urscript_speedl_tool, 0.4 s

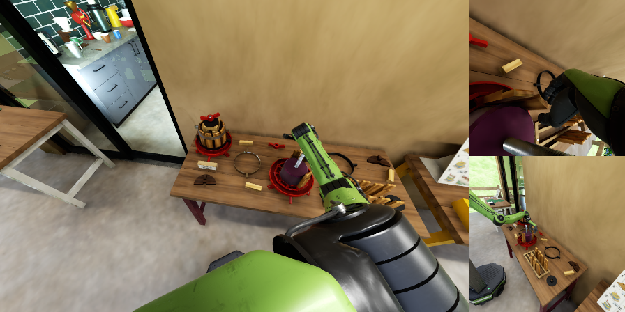R 390 649 489, 22 92 -32, 73 6 68, 26, tips 15 27 124, 24 67 125, 7 68 126, -10 40 66. Base. Head -23 53. Camera 838, 0 80 61, 100 0 0

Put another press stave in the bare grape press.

speedl(in_tool([-0.161, 0.092, 0.020, -0.26, -0.13, 0.22]), a=5)
rq_move(187)
set_thumb([0.000, 0.000, 0.000])
set_index([0.000, 0.000, 0.000])
set_middle([0.000, 0.000, 0.000])
set_ring([0.000, 0.000, 0.000])
set_base([0.000, 0.000, 0.000])
set_head([0.00, 0.00])
